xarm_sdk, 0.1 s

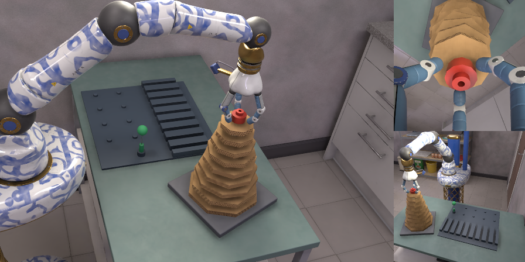R 631 -91 325, 1 0 -100, 99 15 1, 50, tips 0 -32 147, 28 17 147, -29 17 147. Base. Camera 43 -947 1091, 37 68 -63, 91 -39 11
arm.set_servo_cartesian([631.4, -91.0, 325.1, 179.6, 0.2, 98.6])
arm.set_gripper_position(296)
arm.move_thumb(0.0, -32.5, 146.7)
arm.move_index(28.0, 16.7, 146.7)
arm.move_middle(-28.6, 16.9, 146.8)
base.move(0.0, 0.0, 0.0)

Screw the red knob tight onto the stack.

arm.set_servo_cartesian([632.4, -91.7, 324.8, 179.5, 0.2, 125.6])
arm.set_gripper_position(299)
arm.move_thumb(0.0, -32.3, 146.6)
arm.move_index(28.2, 17.2, 146.7)
arm.move_middle(-28.4, 17.5, 146.8)
base.move(0.0, -0.1, 0.0)
